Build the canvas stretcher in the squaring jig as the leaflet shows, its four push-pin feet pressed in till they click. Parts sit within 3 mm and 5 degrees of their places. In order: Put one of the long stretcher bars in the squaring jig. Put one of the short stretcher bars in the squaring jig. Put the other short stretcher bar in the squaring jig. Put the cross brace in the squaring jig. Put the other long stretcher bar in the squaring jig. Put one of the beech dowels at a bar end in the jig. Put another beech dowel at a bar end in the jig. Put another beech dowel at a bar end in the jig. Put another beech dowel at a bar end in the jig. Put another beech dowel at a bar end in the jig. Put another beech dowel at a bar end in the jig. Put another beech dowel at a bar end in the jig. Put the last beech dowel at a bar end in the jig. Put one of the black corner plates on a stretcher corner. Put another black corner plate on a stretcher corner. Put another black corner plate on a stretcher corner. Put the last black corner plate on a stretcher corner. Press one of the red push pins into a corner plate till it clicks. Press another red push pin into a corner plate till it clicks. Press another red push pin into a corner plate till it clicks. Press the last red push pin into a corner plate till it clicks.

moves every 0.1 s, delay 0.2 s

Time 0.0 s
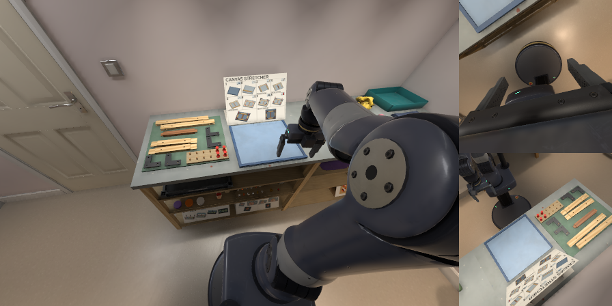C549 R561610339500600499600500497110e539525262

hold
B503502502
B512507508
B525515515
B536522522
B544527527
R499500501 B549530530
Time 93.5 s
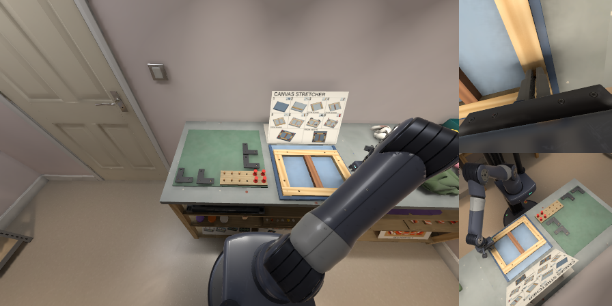C549 R647662341500600500600500498006e591555300

hold
R500499499
R500497499
R500488499
R495479500500500500503
R480474500
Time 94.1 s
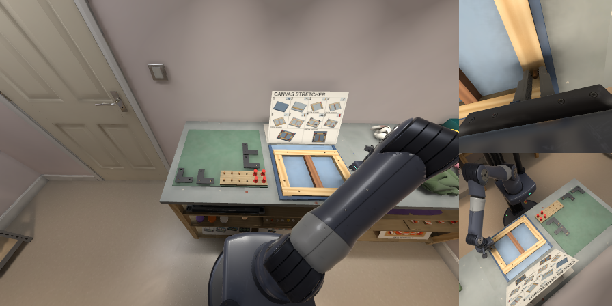C549 R647661341500600500600500498015e591556299

R464476500
R452482500
R446490501
R444495501
R443498501
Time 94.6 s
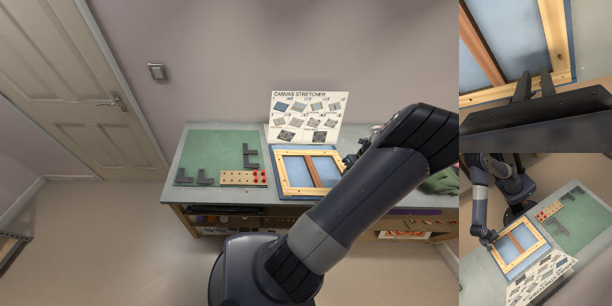C549 R631650342500600500600500498018e580545296

R443499500
R444500500
R443500501
R443500501
R444500500
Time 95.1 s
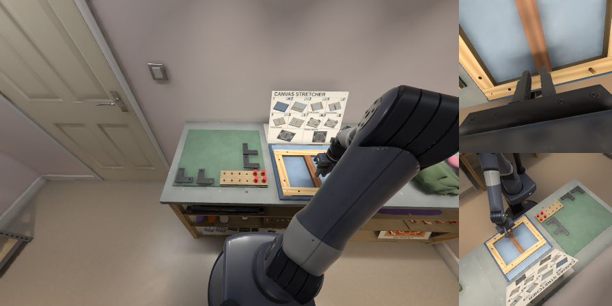C549 R600650343500600500600500498018e564536292

R445500500
R444500501
R444500501
R444500501
R443499501
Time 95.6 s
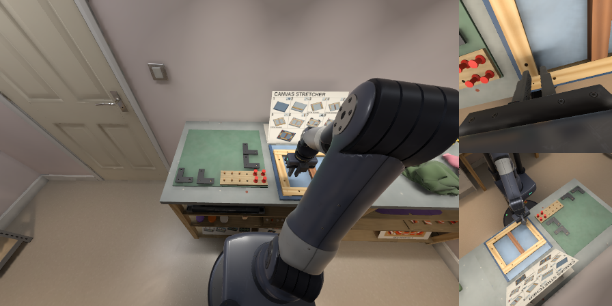C549 R570650343501600500600499498018e550531288

R444500501
R444500502
R444501501
R444503501
R445507501
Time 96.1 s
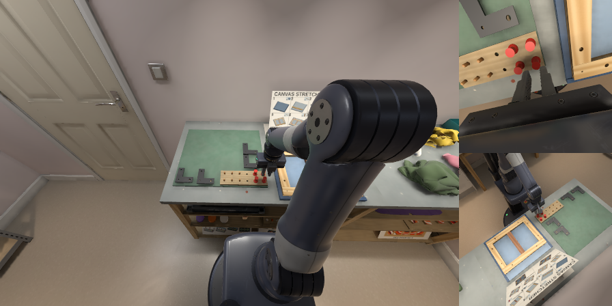C549 R536650344501600500600499498018e537530287

R450511502
R463516501
R478517501
R491510501
hold
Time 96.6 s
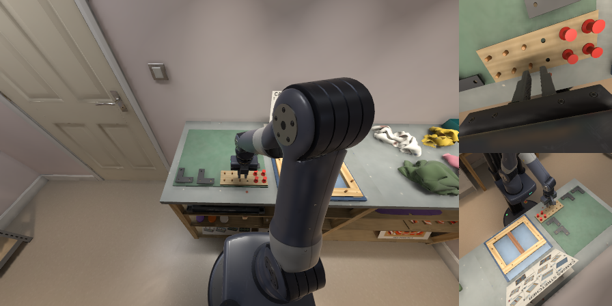C549 R515656345501600500600499498018e529532291

R500500500
hold
R501501500
R501506500
R501512500
R500514500
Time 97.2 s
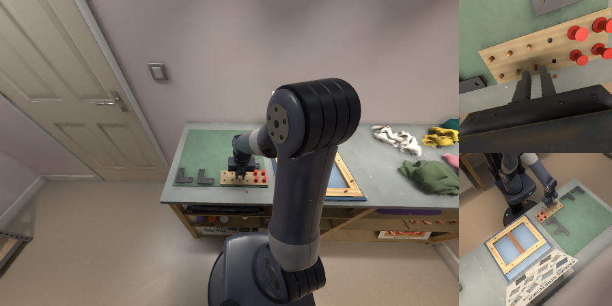C549 R513658345500600500600500498018e528534294

R500512500
R501508499
R501504500
hold
hold
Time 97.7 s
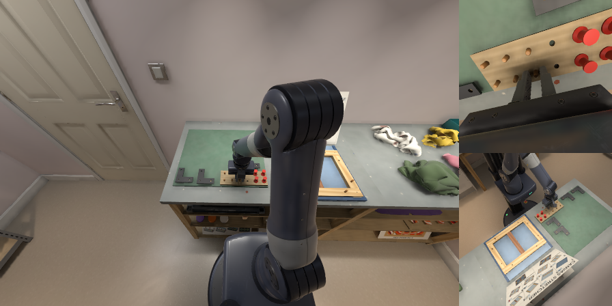C549 R513664345500600500600500498018e526536299

R501499499500500500481
hold
hold
hold
R500497500
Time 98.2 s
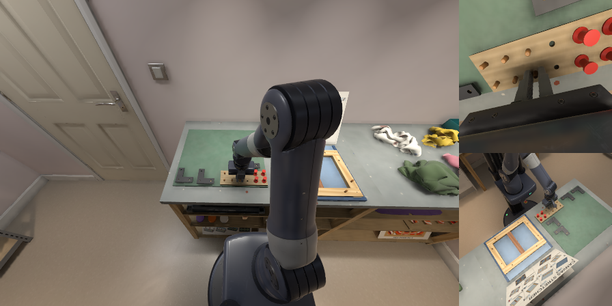C549 R513664345500600500600500498008e526536299

R500488500
R503478500
R514468502
R526465505
R539473508
